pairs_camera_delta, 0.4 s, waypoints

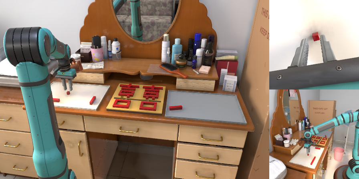R -393 -7 1388, 2 88 47, -97 -10 22, 26. Camera 696, -2 -88 -48

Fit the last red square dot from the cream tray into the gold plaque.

position x=-5 y=+17 z=+8 rotation rx=-0.1 ry=-3.2 rz=-1.8
